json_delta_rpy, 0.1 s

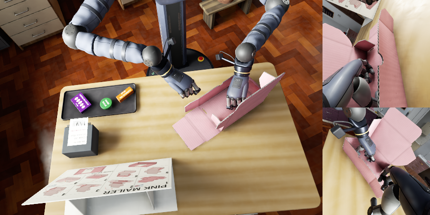R 529 -125 87, 2 11 -99, 74 67 9, 29, tips 16 17 107, 16 77 108, 6 44 74, -10 40 66, -21 39 60. L 605 67 0, 20 17 -96, -70 72 -1, 28, tips 14 -16 107, 16 -76 107, 6 -43 75, -10 -40 66, -22 -39 59. Camera 1003 -280 943, -45 4 -89, 28 95 -10

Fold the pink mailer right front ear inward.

{"right": {"position": {"x": -6.3, "y": -3.9, "z": -12.8}, "rotation": {"roll": 1.4, "pitch": 0.0, "yaw": -2.6}}, "left": {"position": {"x": 0.0, "y": -0.1, "z": 0.0}, "grip": 0.34}}
